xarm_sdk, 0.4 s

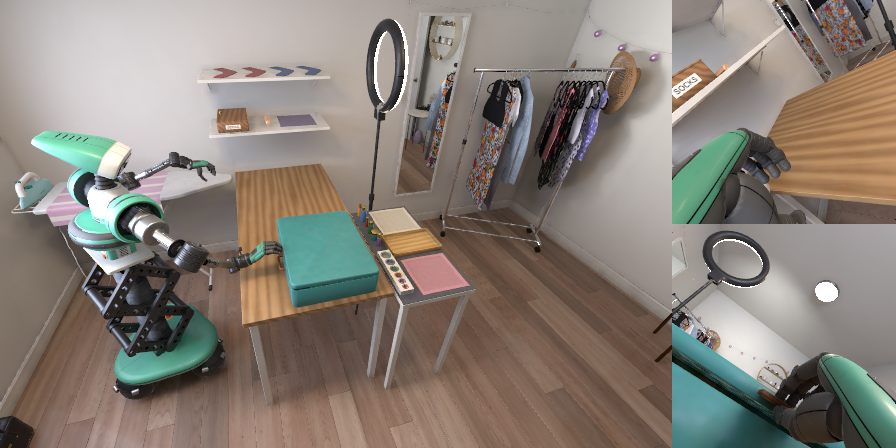R 473 -523 905, 77 -53 -35, 28 -21 94, 3, tips 16 49 123, 21 66 125, 4 67 125, -13 66 122, -28 64 109. L 569 149 1047, 31 -2 -95, -95 3 -31, 44, tips 15 -17 124, 21 -76 125, 4 -77 125, -13 -77 121, -27 -79 109. Base. Camera -277 -1449 1895, 65 50 -58, 62 -78 2
right.set_servo_cartesian([472.7, -522.9, 905.0, 110.7, -0.6, 54.9])
right.set_gripper_position(26)
right.move_thumb(15.8, 48.8, 122.7)
right.move_index(21.0, 66.0, 125.0)
right.move_middle(3.6, 67.3, 125.2)
right.move_ring(-13.2, 66.3, 122.3)
right.move_little(-27.8, 64.1, 108.7)
left.set_servo_cartesian([568.7, 148.8, 1046.6, -161.9, -0.4, -91.9])
left.set_gripper_position(391)
left.move_thumb(15.0, -17.3, 124.1)
left.move_index(21.0, -76.2, 125.1)
left.move_middle(3.7, -76.7, 125.1)
left.move_ring(-12.6, -76.7, 121.4)
left.move_little(-27.5, -78.7, 109.3)
base.move(0.0, 0.0, 0.0)

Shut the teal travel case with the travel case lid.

right.set_servo_cartesian([473.5, -524.6, 890.9, 114.2, -0.3, 54.6])
right.set_gripper_position(0)
right.move_thumb(20.8, 82.1, 100.5)
right.move_index(20.0, 44.1, 118.0)
right.move_middle(4.6, 56.2, 121.2)
right.move_ring(-12.2, 59.3, 120.3)
right.move_little(-27.7, 64.0, 108.7)
left.set_servo_cartesian([570.1, 147.1, 1046.0, -162.0, -0.3, -91.9])
left.set_gripper_position(393)
left.move_thumb(15.4, -17.8, 124.2)
left.move_index(21.0, -76.1, 125.1)
left.move_ring(-12.6, -77.2, 121.4)
left.move_little(-27.4, -78.9, 109.3)
base.move(0.0, -0.1, 0.0)
